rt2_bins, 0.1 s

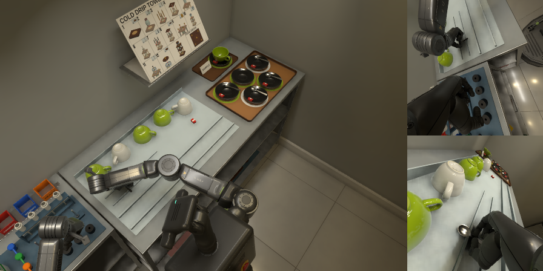R 599 -23 8, 0 0 -100, -2 -100 0, 0, tips 17 36 105, 19 53 107, 7 43 73, -10 40 65, -21 39 58. L 494 288 156, 1 49 -87, -39 80 44, 13, tips 17 -27 107, 17 -67 108, 6 -43 74, -10 -40 66, -21 -39 60. Base. Camera -80 212 1284, 37 -45 -81, -77 -64 0

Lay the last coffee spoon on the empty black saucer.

0 128 128 135 128 128 128 254 128 128 128 128 128 128 128 128 127 128 128 127 128 128 128 128 128 128 128 128 128 220 128 128 128 128 128 128 128 128 128 128 128 128 128 128 128 128 128 128
